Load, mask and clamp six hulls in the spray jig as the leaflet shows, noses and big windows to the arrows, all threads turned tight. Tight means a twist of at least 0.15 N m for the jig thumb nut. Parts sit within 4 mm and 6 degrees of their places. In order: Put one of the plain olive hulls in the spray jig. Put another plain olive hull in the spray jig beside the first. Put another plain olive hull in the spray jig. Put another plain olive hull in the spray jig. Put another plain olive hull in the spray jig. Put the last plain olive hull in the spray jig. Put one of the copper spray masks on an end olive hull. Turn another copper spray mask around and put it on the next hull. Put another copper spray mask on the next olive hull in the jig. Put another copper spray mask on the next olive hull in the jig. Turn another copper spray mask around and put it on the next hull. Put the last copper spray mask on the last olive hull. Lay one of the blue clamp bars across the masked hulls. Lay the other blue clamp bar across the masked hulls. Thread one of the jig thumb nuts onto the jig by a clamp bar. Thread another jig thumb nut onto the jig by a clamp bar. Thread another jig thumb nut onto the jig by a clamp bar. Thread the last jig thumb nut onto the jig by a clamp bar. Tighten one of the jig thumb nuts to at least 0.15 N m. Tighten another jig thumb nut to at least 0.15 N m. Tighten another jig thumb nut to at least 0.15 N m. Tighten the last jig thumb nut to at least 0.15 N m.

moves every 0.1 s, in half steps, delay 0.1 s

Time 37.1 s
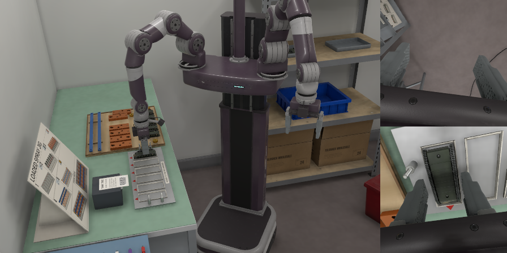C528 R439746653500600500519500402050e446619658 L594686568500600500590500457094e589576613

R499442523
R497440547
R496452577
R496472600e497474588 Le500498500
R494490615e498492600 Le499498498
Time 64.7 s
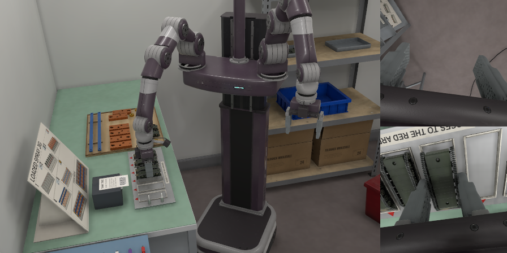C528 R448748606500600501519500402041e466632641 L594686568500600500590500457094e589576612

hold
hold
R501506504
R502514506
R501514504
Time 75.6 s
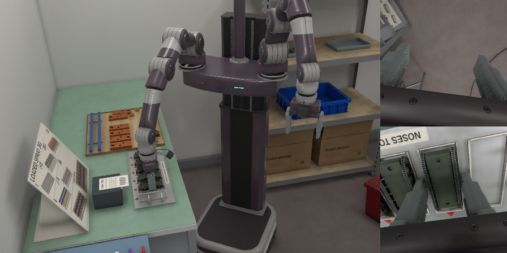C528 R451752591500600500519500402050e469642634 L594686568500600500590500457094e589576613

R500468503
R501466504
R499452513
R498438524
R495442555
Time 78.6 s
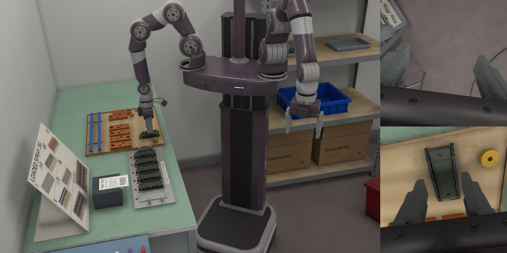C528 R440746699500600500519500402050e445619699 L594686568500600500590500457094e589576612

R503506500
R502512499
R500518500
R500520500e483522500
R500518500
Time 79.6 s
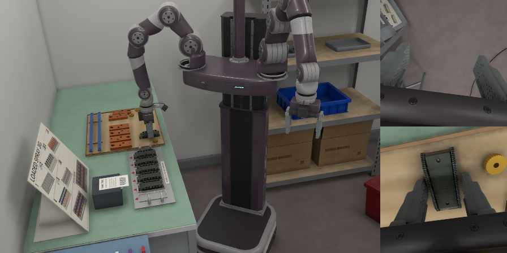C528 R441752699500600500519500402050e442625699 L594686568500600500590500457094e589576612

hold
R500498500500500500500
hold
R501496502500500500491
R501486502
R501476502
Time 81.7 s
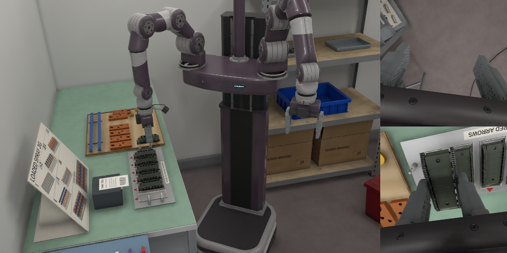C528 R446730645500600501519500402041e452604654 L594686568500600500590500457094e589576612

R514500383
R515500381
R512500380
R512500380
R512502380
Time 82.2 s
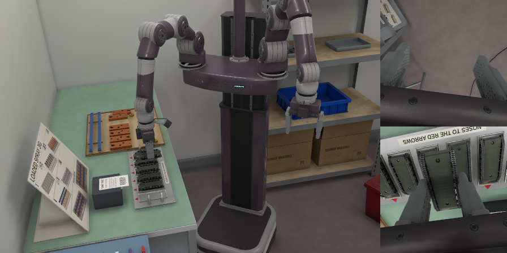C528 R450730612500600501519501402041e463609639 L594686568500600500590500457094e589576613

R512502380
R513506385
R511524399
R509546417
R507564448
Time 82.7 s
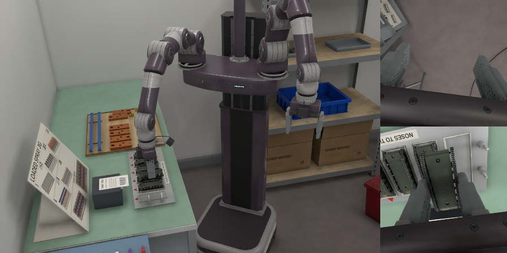C528 R454735580500600501519501402041e471630626 L594686568500600500590500457094e589576613

R504572475
R500558490
R500538497498500501500
R501518502
hold
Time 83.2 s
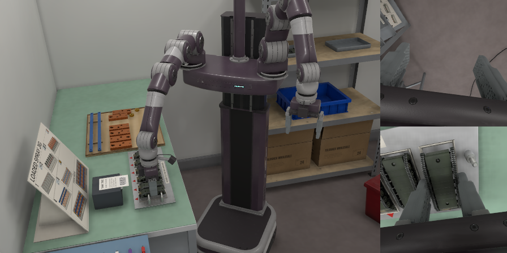C528 R454748576500600500519500402041e472645626 L594686568500600500590500457094e589576613

hold
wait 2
R499506506
R497514507
R498516504
R498512501
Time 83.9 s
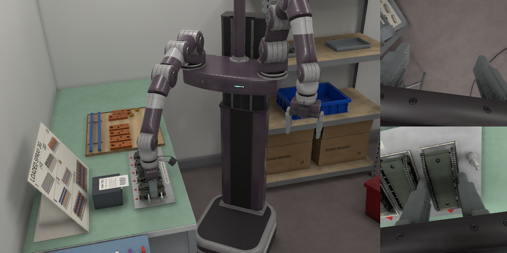C528 R454750577500600500519500402041e472647626 L594686568500600500590500457094e589576613

R500506503
hold
hold
R500502503500500500510
R500502503500500500509
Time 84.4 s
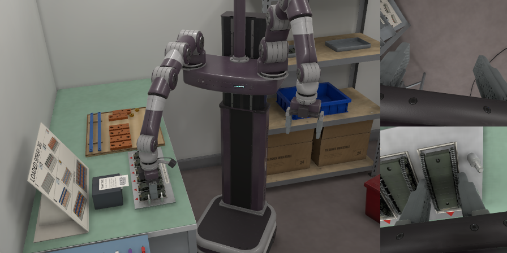C528 R454752576500600500519500402041e472649626 L594686568500600500590500457094e589576613

hold
R500498503
R501490504
R501478504
R500470503
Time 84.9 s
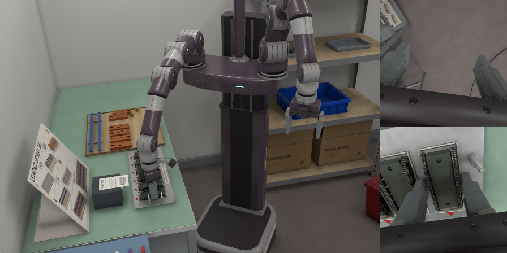C528 R454750576500600500519500402050e471647626 L594686568500600500590500457094e589576613

R500468503
R497460507
R495444514
R490438534
R480446561
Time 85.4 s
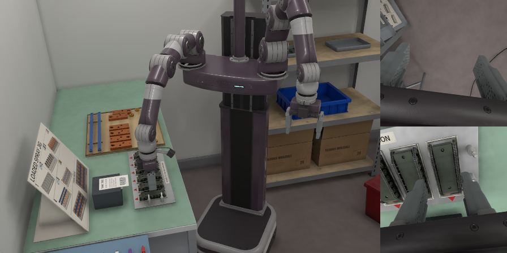C528 R453739578500600500519500402050e471637626 L594686567500600500590500457094e589576613

R472462587
R466480606
R461494617
R461498620
R461498620
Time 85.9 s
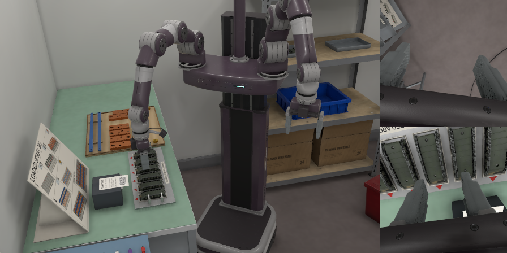C528 R444733604500600499519499402050e463617634 L594686568500600500590500457094e589576613

R461498620
R462500619
R462500619
R461498620
R460498618
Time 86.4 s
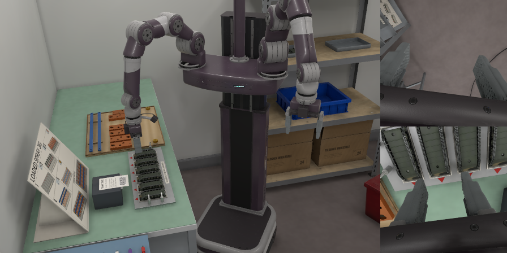C528 R433733636500600499519499402050e450610650 L594686568500600500590500457094e589576613

R461500617
R462500619
R461498617
R462500619
R462500619
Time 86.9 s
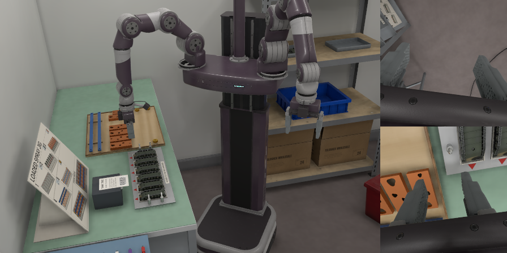C528 R422733668500600500519500402050e436608671 L594686568500600500590500457094e589576612

R461500617500500500500
R458498617
R460498618
R462500619
R462500619
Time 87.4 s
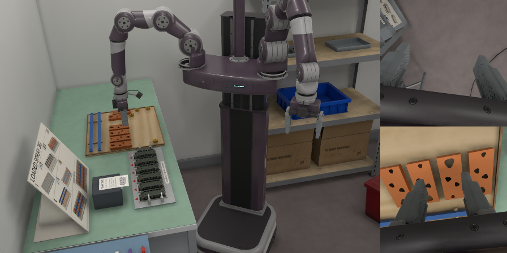C528 R411733700500600499519499402050e429608698 L594686568500600500590500457094e589576612

R461500620
R461500620
R462500619
R460498618
R463504613
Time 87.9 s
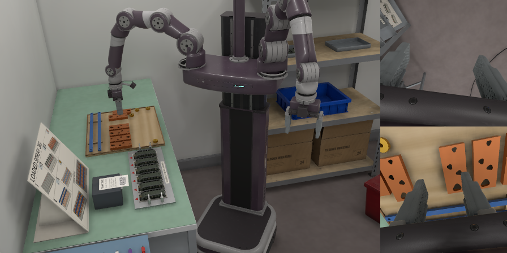C528 R400733732500600499519499402050e429613721 L594686568500600500590500457094e589576612

R468514602
R476530579
R485552551
R493556525
R499544508
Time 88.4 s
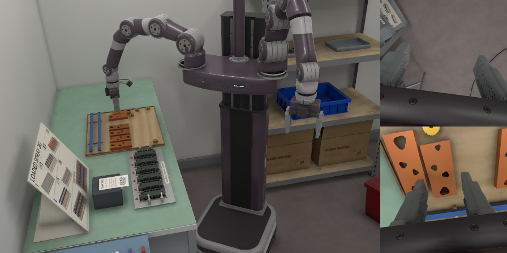C528 R393742752501600499519499402050e429626734 L594686568500600500590500457094e589576612

R500526503
hold
hold
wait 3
R503498498
hold
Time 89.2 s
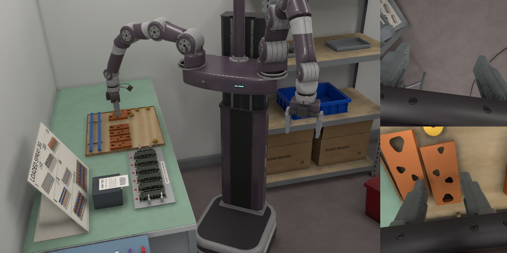C528 R393746753500600500519500402050e429633735 L594686568500600500590500457094e589576612

hold
R503498500
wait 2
R500502500500500500463
R498504501
R498502501
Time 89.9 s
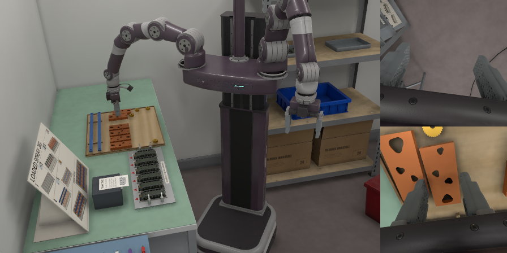C528 R393747753500600500519500402033e429633735 L594686568500600500590500457094e589576612

R501502502
R503506500
R502510499
R500514500
R502514499
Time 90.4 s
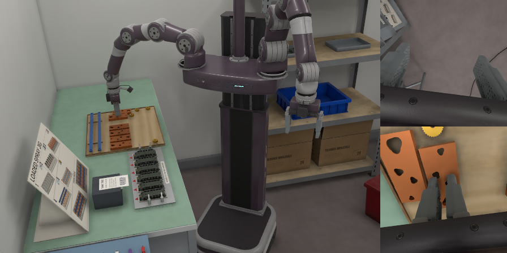C528 R392749753500600500519500402013e429635735 L594686568500600500590500457094e589576612

R503508500
hold
R504500495
R505500489
R505500486
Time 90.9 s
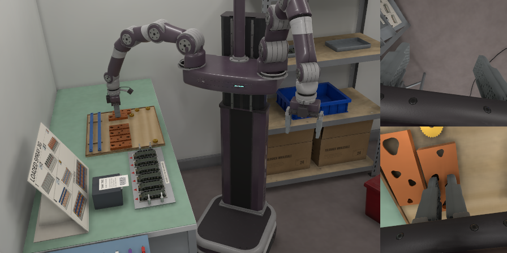C528 R393751753500600500519500402013e428637735 L594686568500600500590500457094e589576612

R505500486
R503500490
hold
R502492499
R503482500500500500540
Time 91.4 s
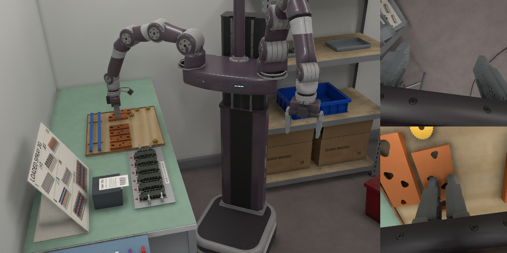C528 R393751750500600500519500402013e428636733 L594686568500600500590500457094e589576612

R506476501498500501540
R508474501
R507482503
hold
hold
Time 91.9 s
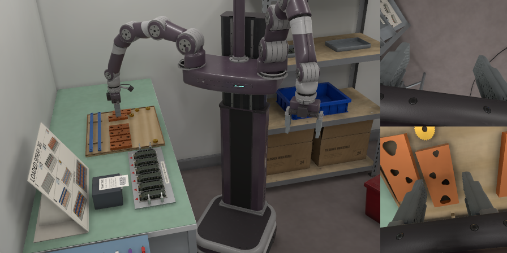C528 R394746750500600500519500402053e429631734 L594686568500600500590500457094e589576612

hold
hold
hold
R486498498500498500500
R470498497500496500500
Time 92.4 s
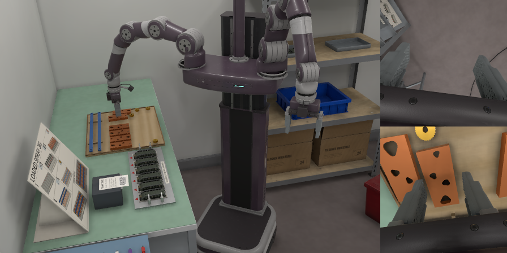C528 R394746750500600500519500402053e429631734 L594686568500600500590500457094e589576612

R466500497500496500500
R467500499
R482498498500498500500
hold
hold
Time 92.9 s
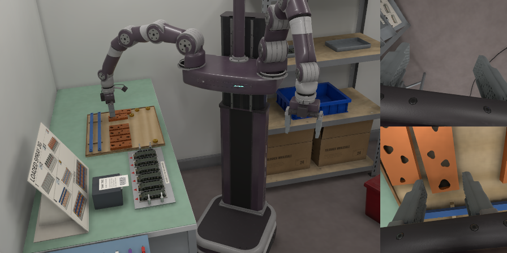C528 R386746750500600500522499403053e427636732 L594686568500600500590500457094e589576612

hold
R514498502
R525498504
R528498504
R527498503
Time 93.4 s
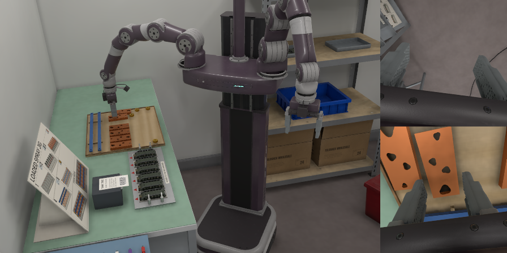C528 R389746750500600500522500403053e427634733 L594686568500600500590500457094e589576612

R518496502
hold
hold
hold
R489500498
R479500495
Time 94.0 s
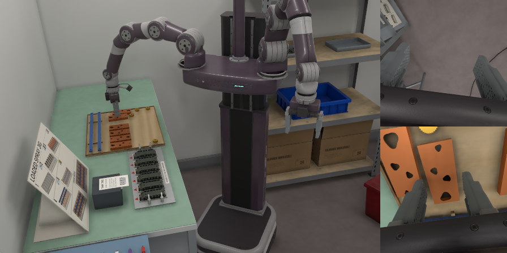C528 R392746751500600500522500402053e428633733 L594686568500600500590500457094e589576612

R474498494
R476498495
R486498498501502502500
hold
hold
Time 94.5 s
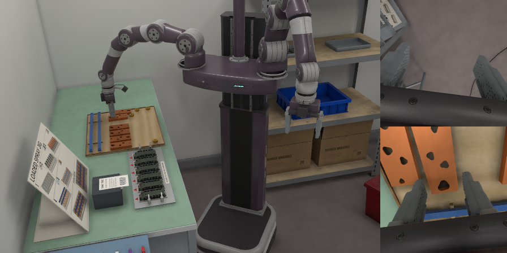C528 R386746750500600500522500402053e427636732 L594686568500600500590500457094e589576612

hold
R503506500500498500500
R503516500
R502518499
R502516499
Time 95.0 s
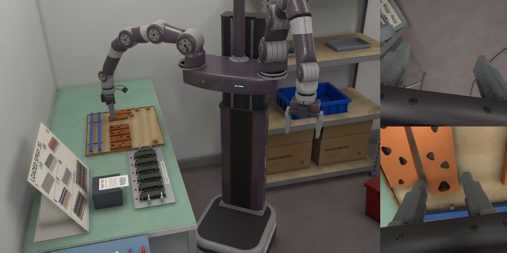C528 R386748750500600500522500403053e427637732 L594686568500600500590500457094e589576612

R503516500
R503516500
R500512500
R502510499
hold
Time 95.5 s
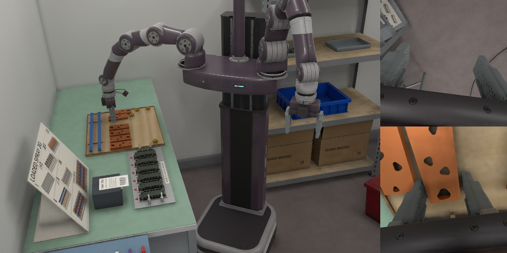C528 R386753750500600500522500402053e427642732 L594686568500600500590500457094e589576612

hold
hold
R503498500500500500487
hold
hold
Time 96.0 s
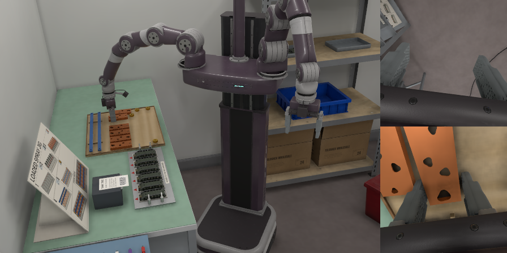C528 R386754750500600500522500402046e427643732 L594686568500600500590500457094e589576612

hold
R500496500
R500484500500500500490
R503472500
R503464500
R503460498
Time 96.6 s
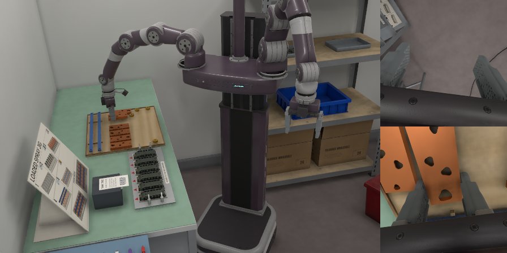C528 R386751750500600500522500402046e427640732 L594686568500600500590500457094e589576612

R505450494
R508438487
R520434463
R532438435
R543458410
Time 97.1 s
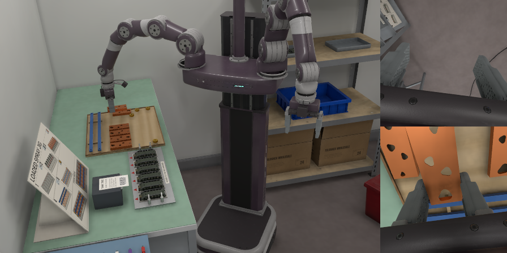C528 R389735744500600500522501402046e428620727 L594686568500600500590500457094e589576612

R553482392499502498500
R556494386
R557498385
R557498385
R557498385
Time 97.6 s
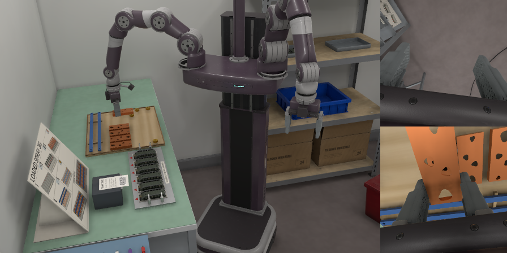C528 R401732717500600501521501402046e429611712 L594686568500600500590500457094e589576612

R557498385
R557500385498502501500
R557500385
R557498385
R556498386499500498500
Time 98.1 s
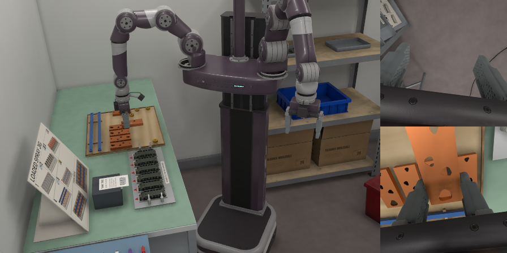C528 R416732685499600501520501402046e432607688 L594686568500600500590500457094e589576612

R554502387
R551510396
R546522410500502500500
R532546435
R520562463
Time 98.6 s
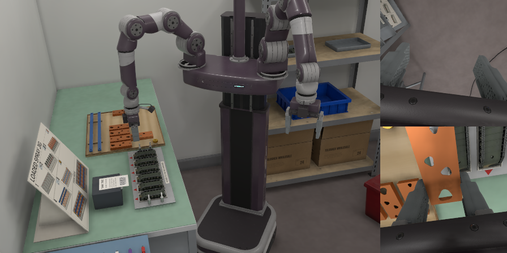C528 R431736654500600500519501402046e442612660 L594686568500600500590500457094e589576612

R509556486
R503538498
R501518502
R501504502
hold
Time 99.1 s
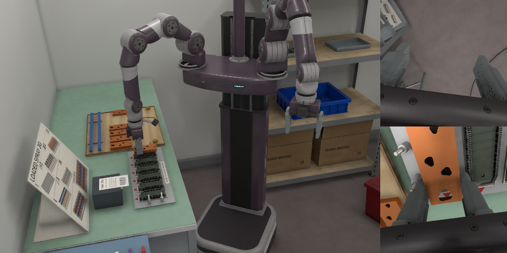C528 R433747651500600500519500402046e442621658 L594686568500600500590500457094e589576613

hold
hold
R501498502
R500502503
R498506504
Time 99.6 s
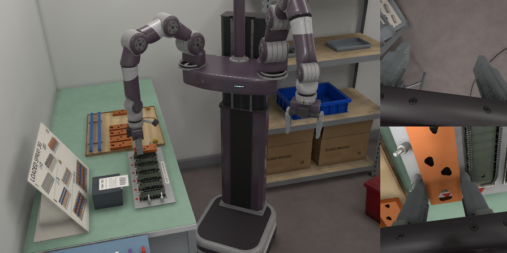C528 R433747651499600500519500402046e442621658 L594686568500600500590500457094e589576612

R498510504
R500514503
R501514502
R500514500
R501510502
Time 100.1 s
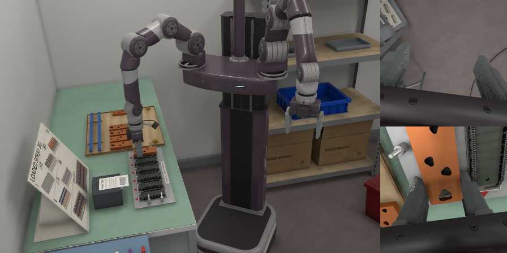C528 R432750651499600500519500402046e442624658 L594686568500600500590500457094e589576613

R501504502
hold
hold
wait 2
R500500503
hold
